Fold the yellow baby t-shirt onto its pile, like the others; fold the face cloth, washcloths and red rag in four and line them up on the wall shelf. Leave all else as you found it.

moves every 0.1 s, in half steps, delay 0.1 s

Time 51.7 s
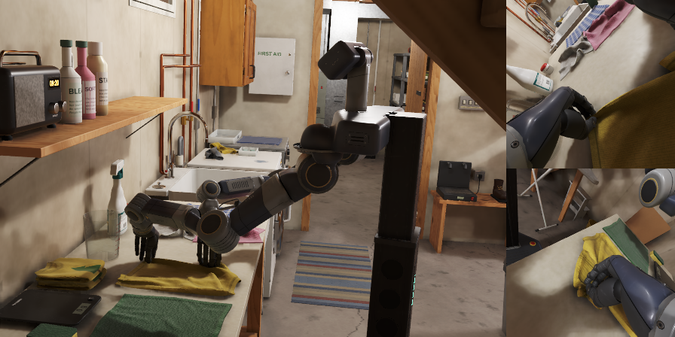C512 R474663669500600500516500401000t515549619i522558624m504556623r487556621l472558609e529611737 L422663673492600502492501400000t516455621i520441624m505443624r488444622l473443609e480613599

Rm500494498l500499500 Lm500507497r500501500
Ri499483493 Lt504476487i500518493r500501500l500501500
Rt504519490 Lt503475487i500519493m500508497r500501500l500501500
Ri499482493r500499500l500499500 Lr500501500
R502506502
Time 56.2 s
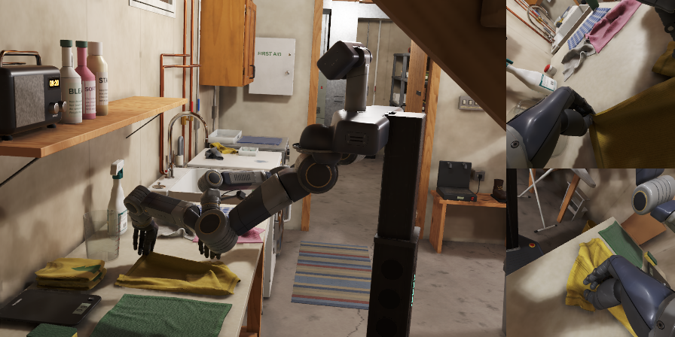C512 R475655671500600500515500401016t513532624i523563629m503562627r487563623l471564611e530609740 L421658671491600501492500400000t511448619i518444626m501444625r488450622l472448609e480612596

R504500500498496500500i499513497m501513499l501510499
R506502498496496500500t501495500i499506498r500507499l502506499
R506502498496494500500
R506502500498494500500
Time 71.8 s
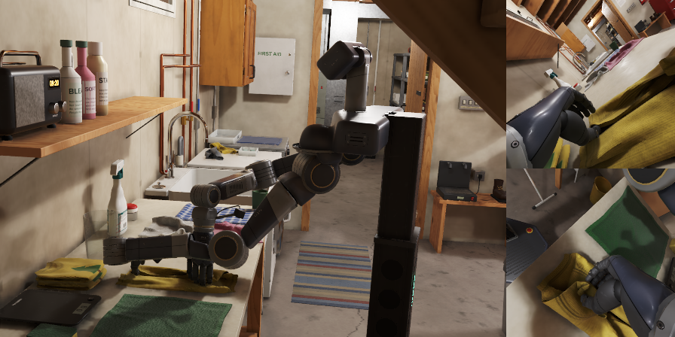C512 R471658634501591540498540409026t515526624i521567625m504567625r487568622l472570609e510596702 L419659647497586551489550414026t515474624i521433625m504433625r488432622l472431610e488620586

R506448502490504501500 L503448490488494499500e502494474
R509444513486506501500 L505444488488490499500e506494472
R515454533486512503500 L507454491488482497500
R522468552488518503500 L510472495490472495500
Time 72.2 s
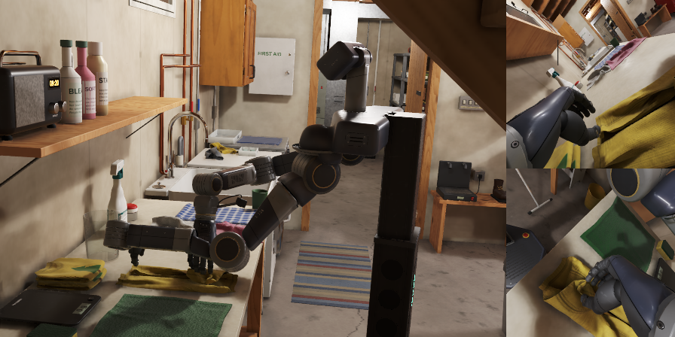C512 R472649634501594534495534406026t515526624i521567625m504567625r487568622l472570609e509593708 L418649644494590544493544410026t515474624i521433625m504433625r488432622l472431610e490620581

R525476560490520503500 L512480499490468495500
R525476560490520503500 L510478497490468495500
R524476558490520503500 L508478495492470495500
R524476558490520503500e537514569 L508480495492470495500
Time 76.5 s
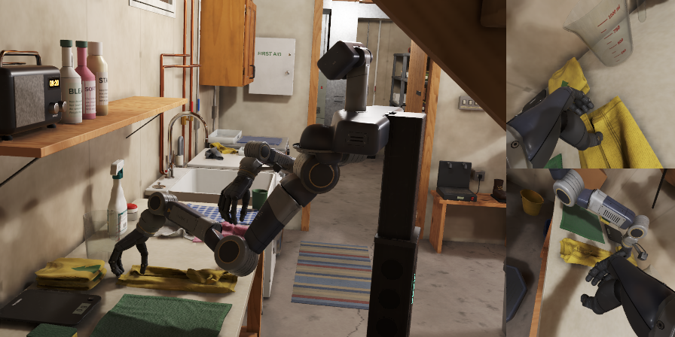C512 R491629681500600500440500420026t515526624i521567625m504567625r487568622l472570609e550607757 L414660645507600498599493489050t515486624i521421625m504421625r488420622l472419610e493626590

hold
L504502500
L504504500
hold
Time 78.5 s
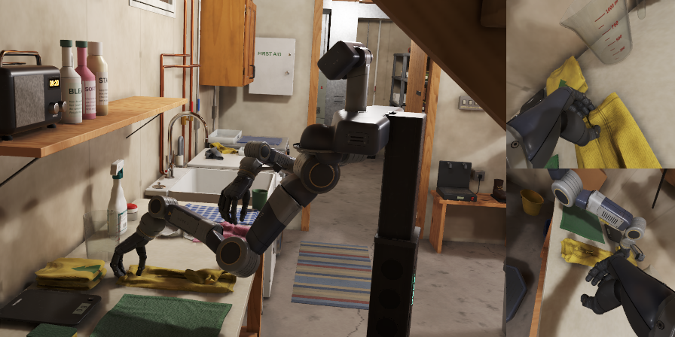C512 R491629681500600500440500420026t515526624i521567625m504567625r487568622l472570609e550607757 L414663645506600499599493489031t516473624i521427626m504427625r488431622l472429610e494627590

Lt500498500i500504500m500502500
hold
Lt500493499i500506499m500503500r500501500l500501500
Lt501489497i500509498m500504499r500502500l500502500
L504504498t501485496i500510498m500505499
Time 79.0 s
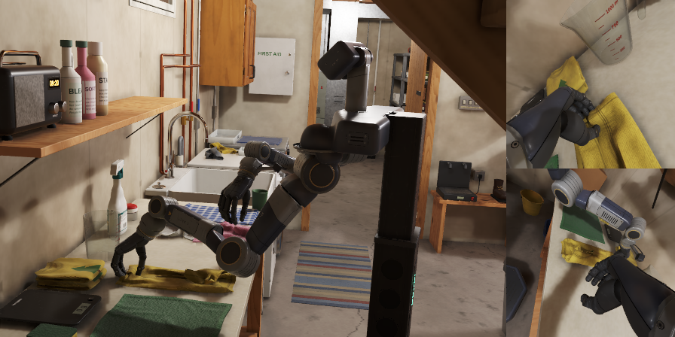C512 R491629681500600500440500420026t515526624i521567625m504567625r487568622l472570609e550607757 L414663645506600499599494489026t516471624i521430626m504430625r488434622l473432610e494627590

L504504498t501489497m500504499r500503500l500502500
Lt501490497i500506499m500504499l500502500
L502504498i500505499m500504499r500503500l500503500
Lt500497500i500503500m500503500r500503500l500503500
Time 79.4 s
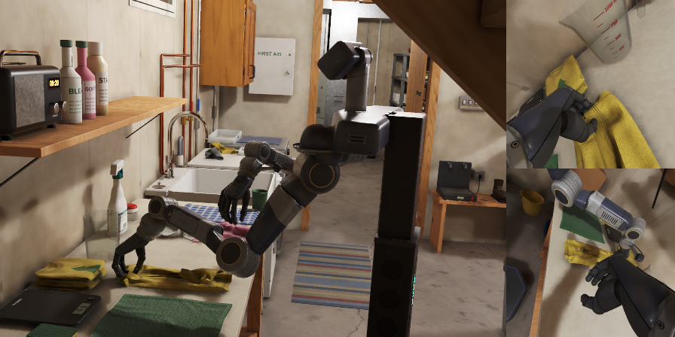C512 R491629681500600500440500420026t515526624i521567625m504567625r487568622l472570609e550607757 L414663645507600499599493489007t516459621i521439624m504435624r488437622l473434610e494627590

L502504500t500500501i500501500
L502506500t499503502m500501501r500502500l500502500
Lt499504502i500500501r500502500l500503500
Li500499501r500501500l500502500
Lt499506502i500498501r500499500l500499500
L504508498m500499501r500501500l500501500
Lt500501500i500501500m500501500r500502500
Lt501492497i500505498m500503499
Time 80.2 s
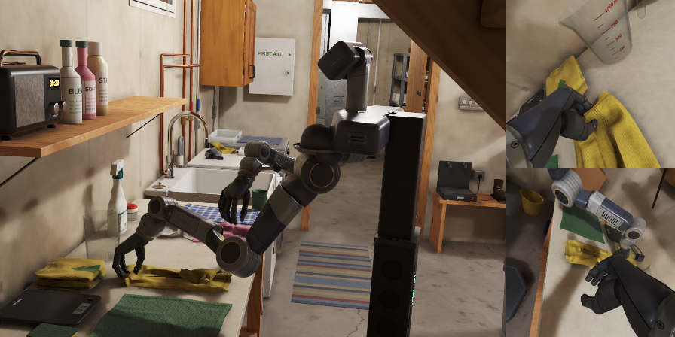C512 R491629681500600500440500420026t515526624i521567625m504567625r487568622l472570609e550607757 L414663645507600499599493489007t516461622i521440625m504438625r488440622l472438610e494627590

Lt502481492i499511496m500506498
Lt503473487i499515494m500508497
hold
Ll500501500
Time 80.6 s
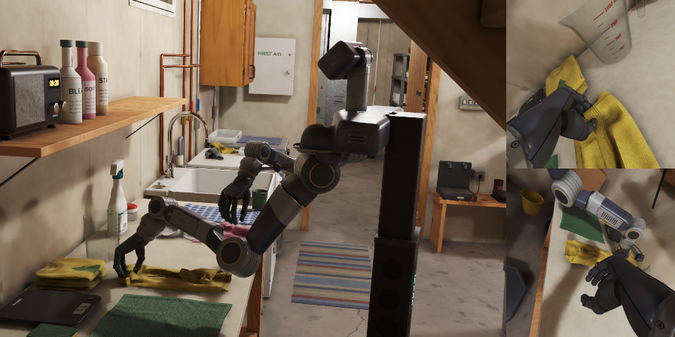C512 R491629681500600500440500420026t515526624i521567625m504567625r487568622l472570609e550607757 L414663645507600499599493489002t516458621i520441624m504441624r488443622l472440610e494627590

L502506498t503475487i500515494m500507497r500501500
Li500516494l500502500
Lt503475487
Lm501507497r500501500
Lt503474487
Lm501507497
Li498517494r500501500
L502506500m500508497l500501500
hold
Lt503473486i499518493m500508497r500501500
L500500500500500500500l500501500e503504508
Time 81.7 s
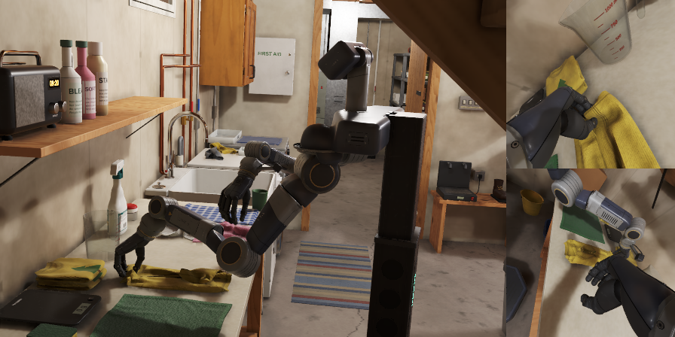C512 R491629681500600500440500420026t515526624i521567625m504567625r487568622l472570609e550607757 L414663645507600499599493489001t516457622i521441625m504442624r488445621l472443610e494627590

Lm501508497r500501500e510514523
L502500500e517518533
Le519518538
Lt502472485i498519492m500508496r500501500l500501500e519516538
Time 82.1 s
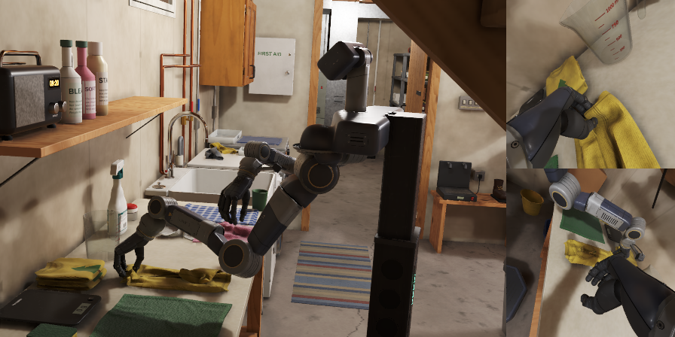C512 R491629681500600500440500420026t515526624i521567625m504567625r487568622l472570609e550607757 L414663645507600499599493489001t517457622i522441625m504442625r488446622l472444610e496629594

Le517514537
Le515512537
Le515510537
Le513508537
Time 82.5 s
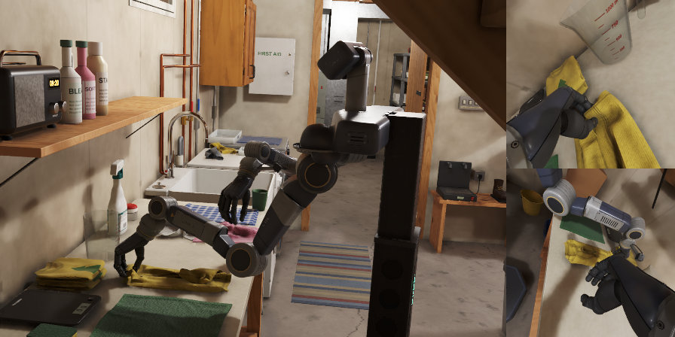C512 R491629681500600500440500420026t515526624i521567625m504567625r487568622l472570609e550607757 L414663645507600499599493489001t517457622i522441625m504442625r488446622l472445610e500633602

Le513506535
L504498498
L506492498500500502500e507502511
L508480499502500504500
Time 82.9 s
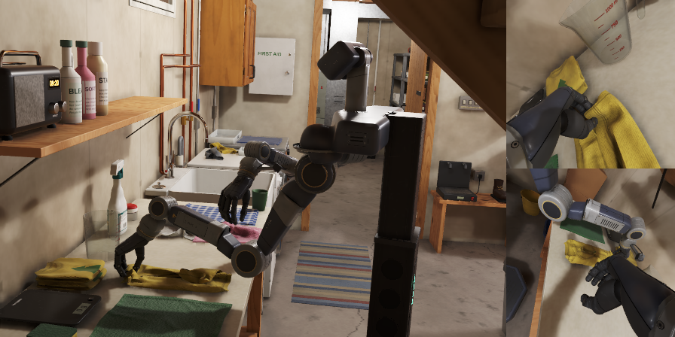C512 R491629681500600500440500420026t515526624i521567625m504567625r487568622l472570609e550607757 L414663645507600499599493489001t517457622i522441625m504442625r488446622l472445610e503634608

L512464499502500506500
L518458495501500510500
L522458496501500512500
L524460496501500512500
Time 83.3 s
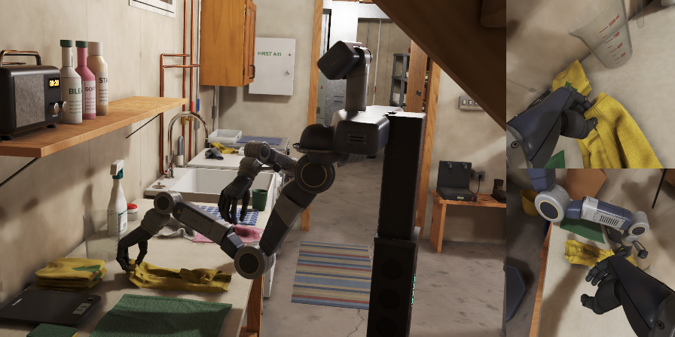C512 R491629681500600500440500420026t515526624i521567625m504567625r487568622l472570609e550607757 L416658644503600500599497489001t517457622i522441625m504442624r488447622l472445610e506635609

L526462496501500512500
L528464496501500512500
L535468495501500512500
L539472495503500512500
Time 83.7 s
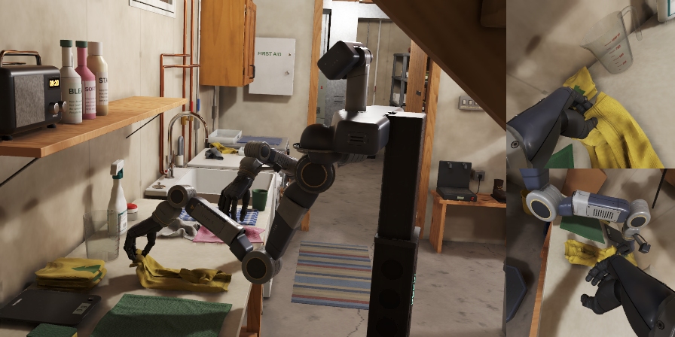C512 R491629681500600500440500420026t515526624i521567625m504567625r487568622l472570609e550607757 L421649643492600501599508489000t517457622i522440625m504442624r488447622l472445610e511638607

L539472495503500514500
L539474495501500514500
L539478495501500512500
L541482493501500514500
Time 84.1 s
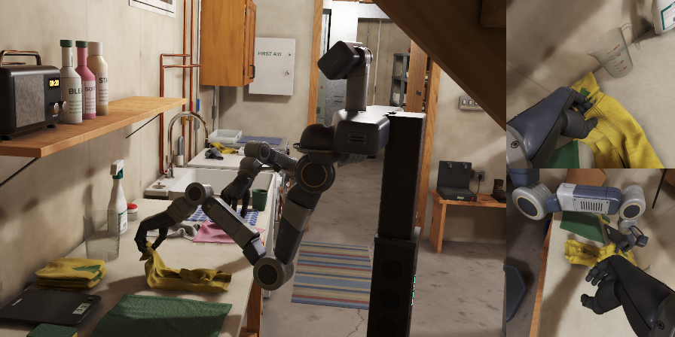C512 R491629681500600500440500420026t515526624i521567625m504567625r487568622l472570609e550607757 L429643642482598502598518489000t517457622i522440625m504442624r488447622l472445610e519642606

L545486493501500514500
L547492494501500514500m500509496
L547492494501500514500
L547496494501500514500
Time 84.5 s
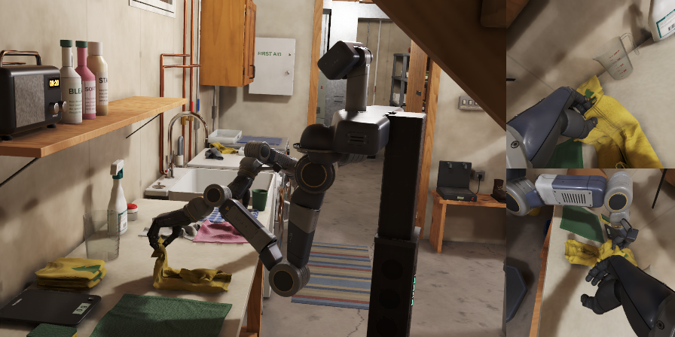C512 R491629681500600500440500420026t515526624i521567625m504567625r487568622l472570609e550607757 L436640641473596503596527489000t517456622i522440625m504442625r488447622l472445610e531644603

L546500496501500514500
L544506495501500514500
L545512493501500514500
L545514493503500514500
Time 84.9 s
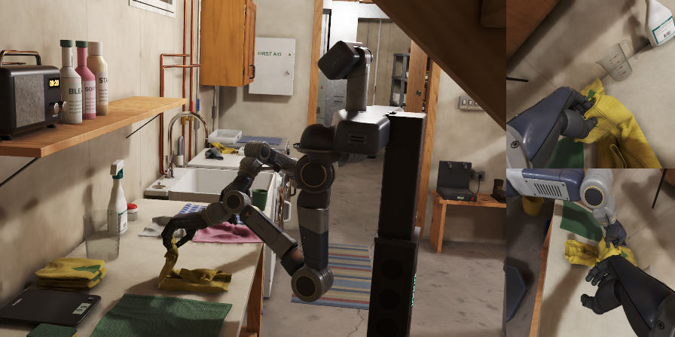C512 R491629681500600500440500420026t515526624i521567625m504567625r487568622l472570609e550607757 L447639640461592504592539490000t517456622i522440626m504443624r488447622l472445610e546645599

L545514493503500516500
L545516493501500516500
L543520493501500514500
L539524495501500514500
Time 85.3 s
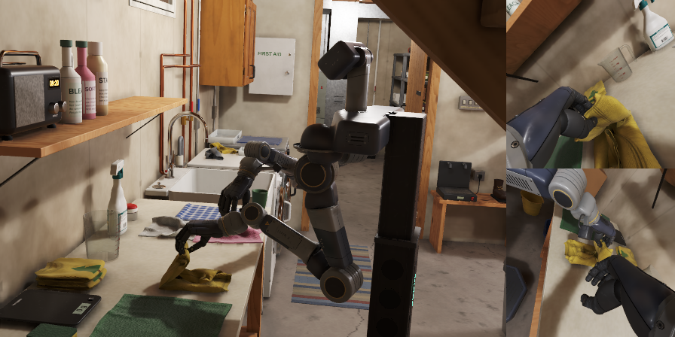C512 R491629681500600500440500420026t515526624i521567625m504567625r487568622l472570609e550607757 L455642639452588506587548490000t517456622i522440626m504442624r488447622l472445610e565641593

L537528495501500514500
L537530495501500514500
L535530495503500514500i498521492
L530526496503500512500
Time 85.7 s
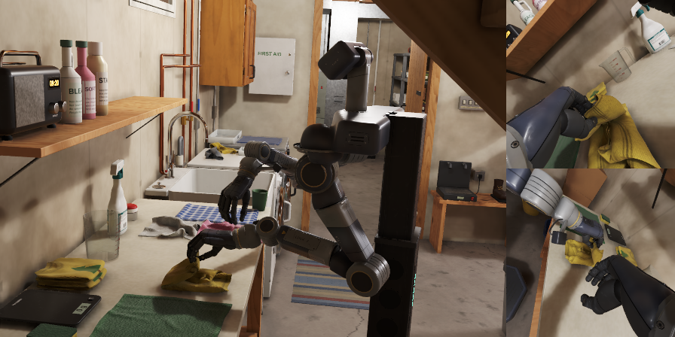C512 R491629681500600500440500420026t515526624i521567625m504567625r487568622l472570609e550607757 L464648638442581506581558491000t517456622i522440626m504442625r488447622l472445610e580634590

L524520498501500510500r500501500e541474517
L516512499l500501500e525484514
L508506499
hold
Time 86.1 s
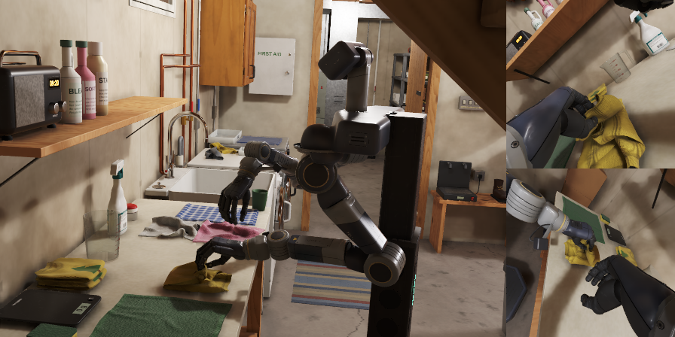C512 R491629681500600500440500420026t515526624i521567625m504567625r487568622l472570609e550607757 L468652637437577507576564492000t518456622i524440626m504443624r488447622l472445610e589628592

hold
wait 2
L500498498
hold
L500500496
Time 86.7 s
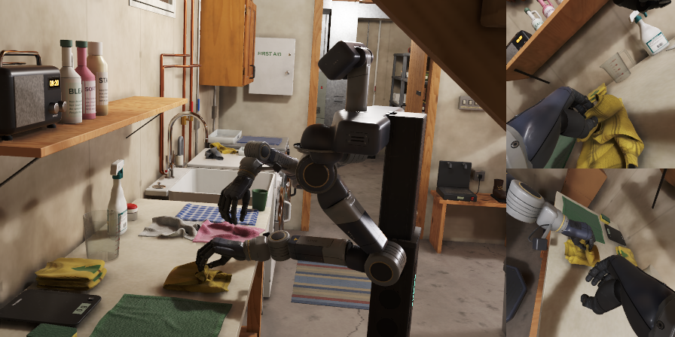C512 R491629681500600500440500420026t515526624i521567625m504567625r487568622l472570609e550607757 L469653637436577507576564492000t518456622i524440626m504443624r488448622l472446610e589628592

hold
hold
hold
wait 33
L508502499500502502500
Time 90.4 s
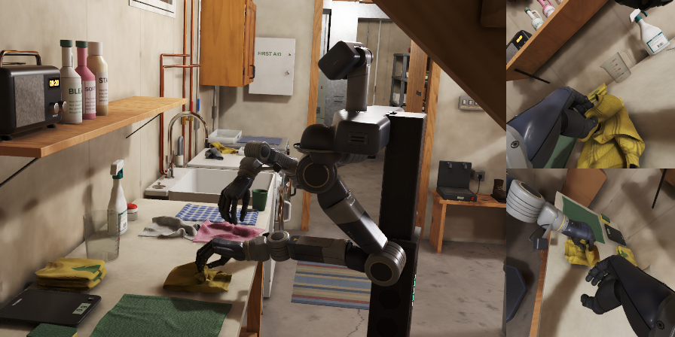C512 R491629681500600500440500420026t515526624i521567625m504567625r487568622l472570609e550607757 L469653637436577507576564492000t518456622i524440626m504443624r488448622l472446610e589628592

L516504497
L520506498500500504500
L520504498
L520506500500500504500
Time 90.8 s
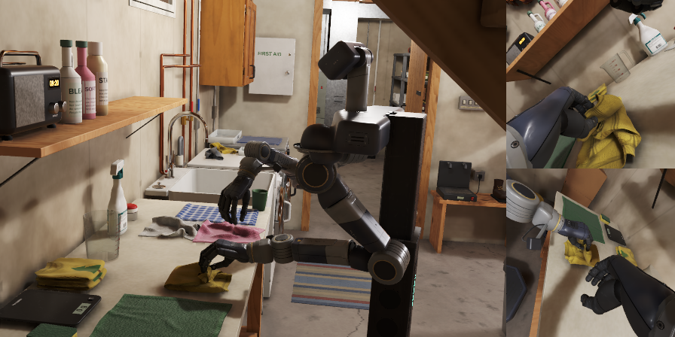C512 R491629681500600500440500420026t515526624i521567625m504567625r487568622l472570609e550607757 L472654637435575507575566491000t518456622i524440626m504443624r488448622l472446610e591626590

L518504499m501508497
L512502499500500502500t500483492i496515494m501504498r500497500l500497500
Lt498502500i497503498m500496500r500492500l500492500
L502498498t497515502i498495499m500491501r500490500l501491500
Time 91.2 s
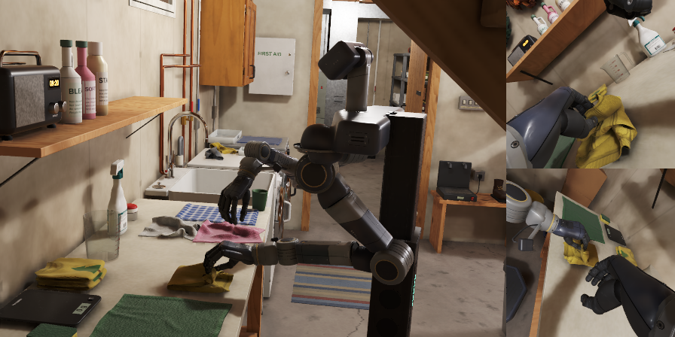C512 R491629681500600500440500420026t515526624i521567625m504567625r487568622l472570609e550607757 L474654637434574507574567491000t518456622i523440626m504443625r488447622l472445610e592625586

Lt498518502i499494499m500491500r500492500l500492500
L502496498t498517502i500493500m500493501r500492500l501493500
Lt499507501i500497500m500498500l500494500
L500496500t500501500e504498506
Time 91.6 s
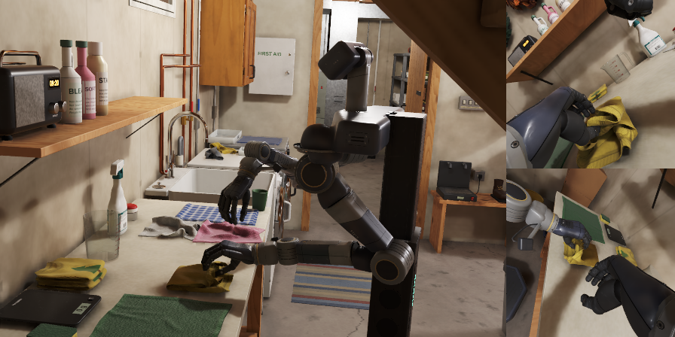C512 R491629681500600500440500420026t515526624i521567625m504567625r487568622l472570609e550607757 L474654637433574507574567491025t515474624i521434625m504433625r488435621l473434610e592624586

Le503498508
hold
Lt500499500
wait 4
L508500497500500496500
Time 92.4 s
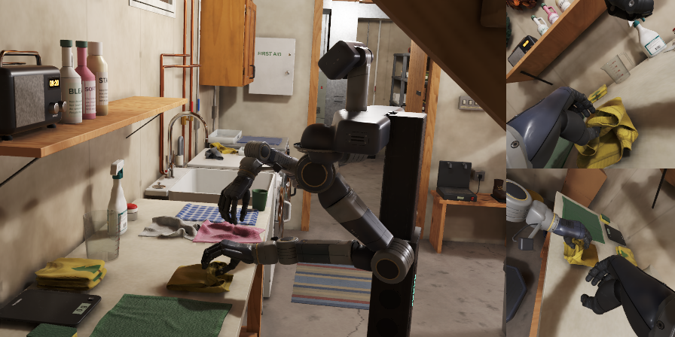C512 R491629681500600500440500420026t515526624i521567625m504567625r487568622l472570609e550607757 L474653637433574507574567491024t515473624i521433625m504434625r488433621l472431610e592624587

L514502497501500490500
L518502497499500486500
L522502496499500482500
L526502496500500480500
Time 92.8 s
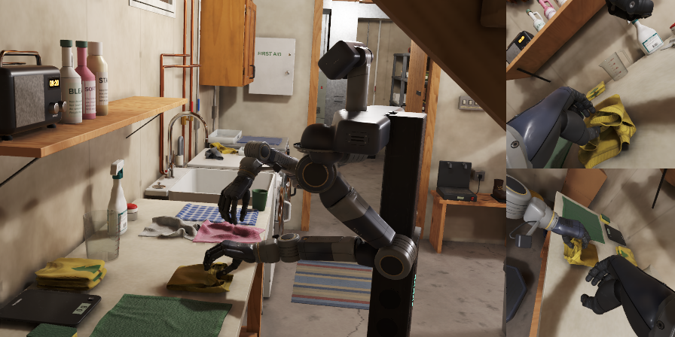C512 R491629681500600500440500420026t515526624i521567625m504567625r487568622l472570609e550607757 L476654636437578507577563491024t515473624i521433625m504434625r488433621l472431610e596622590

L526502496498500480500
L526502496498500480500
L526500496498500478500
L526492496498500478500
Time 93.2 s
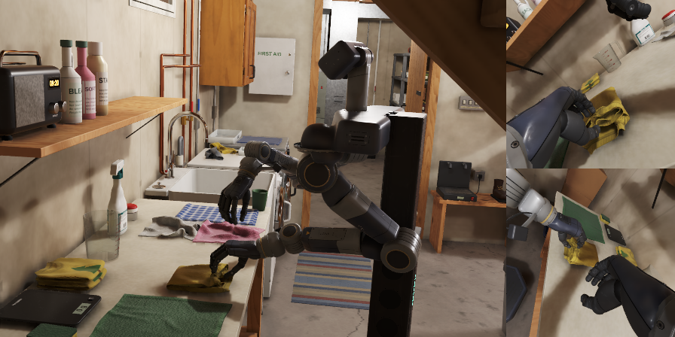C512 R491629681500600500440500420026t515526624i521567625m504567625r487568622l472570609e550607757 L482655636451587506586549491024t515473624i521433625m504434625r488433621l472431610e599619592

L524484498498500480500
L514474499497500482500
L502466500499500484500
L492462499499500486500
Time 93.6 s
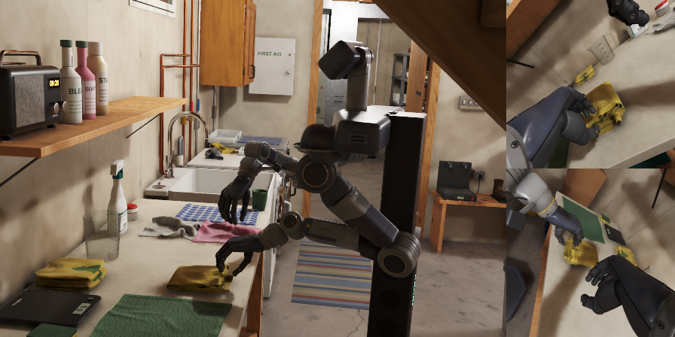C512 R491629681500600500440500420026t515526624i521567625m504567625r487568622l472570609e550607757 L487653635464593504592537490024t515473624i521433625m504434625r488433621l472431610e596621588

L484460501499500486500
L482460501499500486500
L484460501499500486500
L484460501499500486500
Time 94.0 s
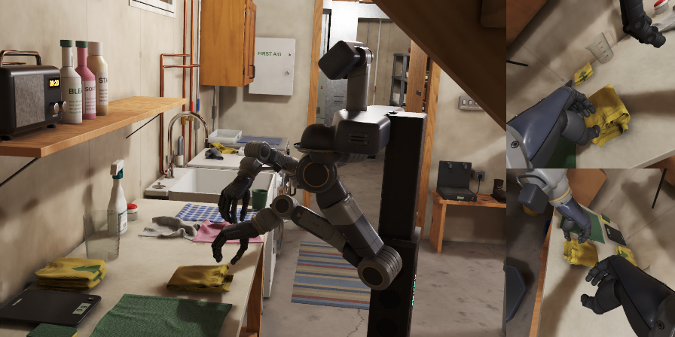C512 R491629681500600500440500420026t515526624i521567625m504567625r487568622l472570609e550607757 L485644635475597504596525489024t515473624i521433625m504434625r488433621l472431610e584632592

L484462501499500488500
L488470499499500490500
L492478497499500492500
L498488498
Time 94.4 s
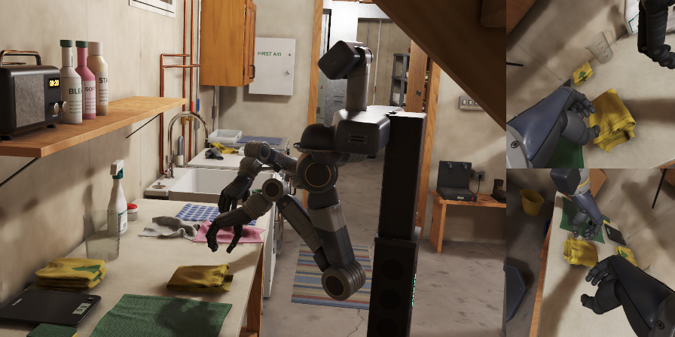C512 R491629681500600500440500420026t515526624i521567625m504567625r487568622l472570609e550607757 L481636636484599503598516489024t515473624i521433625m504434625r488433621l472431610e562642597

hold
hold
hold
L486502501498500496500t500505500i500495500m500495500r500495500l500495500
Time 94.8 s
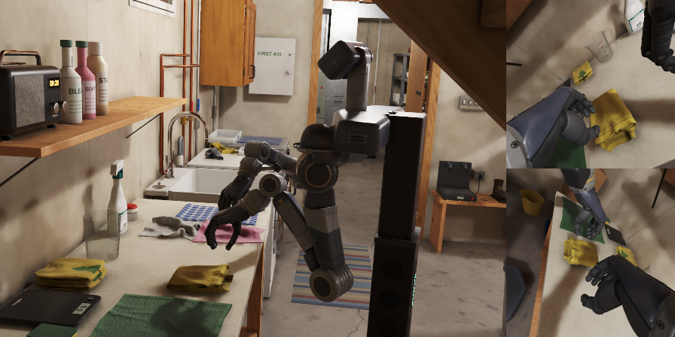C512 R491629681500600500440500420026t515526624i521567625m504567625r487568622l472570609e550607757 L481635636486599502598514489024t515473624i521433625m504434625r488433621l472431610e556644598

L472502502499500490500t500513500i500487500m500487500r500489500l500488500
L456504505499500486500t500513500i500487500m500487500r500488500l500488500
L443506506497500482500r500491500l500492499
L439506505497500482500
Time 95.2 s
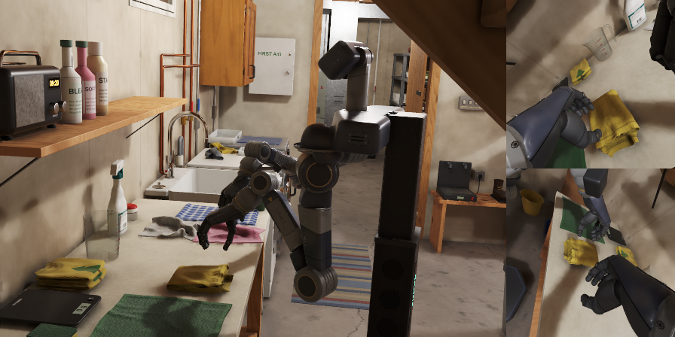C512 R491629681500600500440500420026t515526624i521567625m504567625r487568622l472570609e550607757 L477635636491600501599510489040t515480624i521425625m504425625r488425622l472423610e543645598

L441506507499500482500
L443512506499500482500l500499500
L447518506497500482500
L453530506497500482500
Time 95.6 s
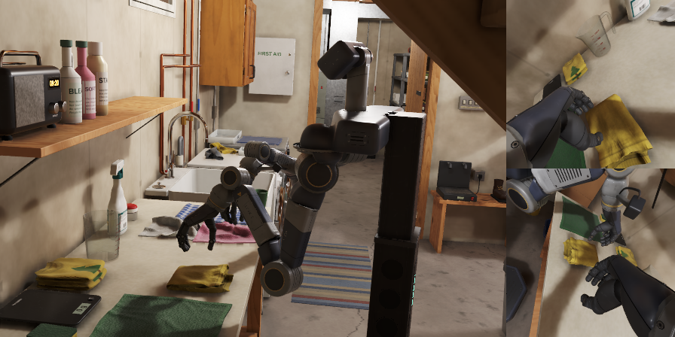C512 R491629681500600500440500420026t515526624i521567625m504567625r487568622l472570609e550607757 L463638638507600499599493489052t515486624i521420625m504420625r488419622l472418609e522642598

L458540505499500482500
L460544503499500484500
L462544503499500486500e472490496
L474548502499500490500
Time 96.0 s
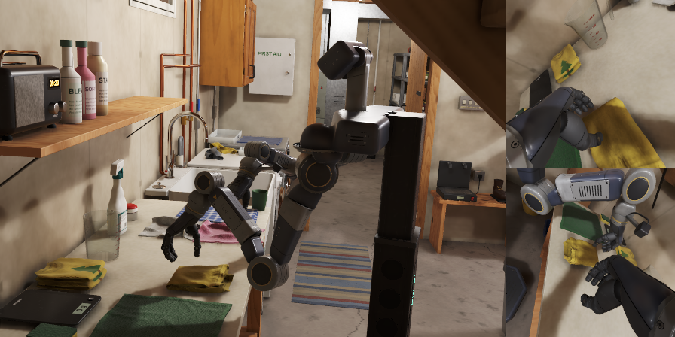C512 R491629681500600500440500420026t515526624i521567625m504567625r487568622l472570609e550607757 L453646640521598497597479489052t515487624i521420625m504420625r488419622l472417609e513639599

L486552501
L498544502500500500500
L502532500
L502516498
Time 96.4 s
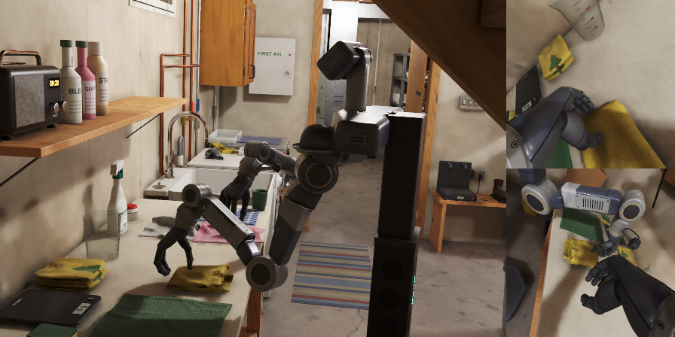C512 R491629681500600500440500420026t515526624i521567625m504567625r487568622l472570609e550607757 L449656640526596497596474489052t515487624i521420625m504420625r488419622l472417609e514640598

hold
hold
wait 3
L502500500
L502502500
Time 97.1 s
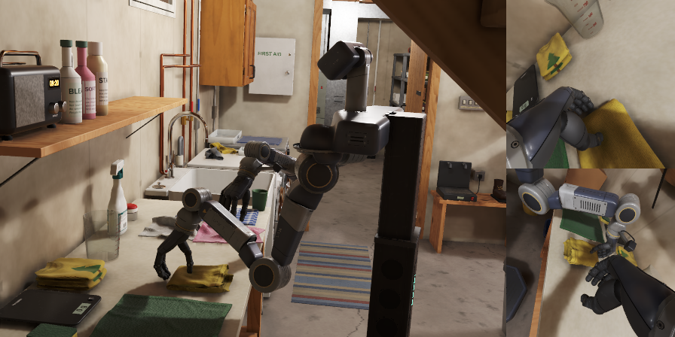C512 R491629681500600500440500420026t515526624i521567625m504567625r487568622l472570609e550607757 L449658640526597497596474489052t515487624i521420625m504420625r488419622l472417609e516640598

L502504498
hold
hold
L502502500
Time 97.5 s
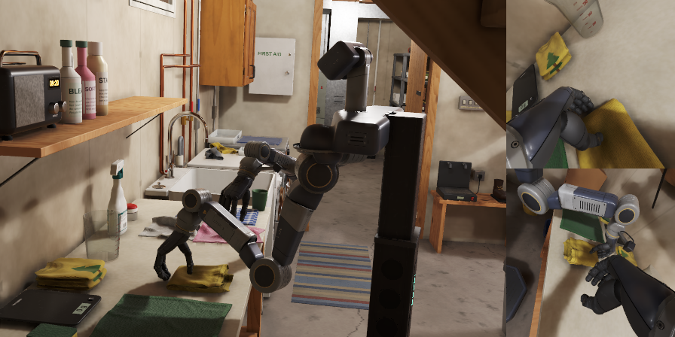C512 R491629681500600500440500420026t515526624i521567625m504567625r487568622l472570609e550607757 L449659640526597497596474489052t515487624i521420625m504420625r488419622l472417609e516641598

hold
hold
L502500500
L502502498
L502502498
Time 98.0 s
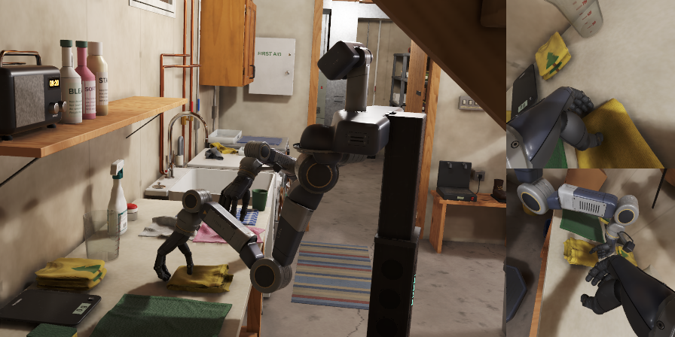C512 R491629681500600500440500420026t515526624i521567625m504567625r487568622l472570609e550607757 L449660640526597497596474489052t515487624i521420625m504420625r488419622l472417609e516641598

L500502498
Lt500497500i500501500r500506500l500506500
L502502500t500493500i500504500m500502500
Lt500499500i500501500m500501500r500503500l500503500
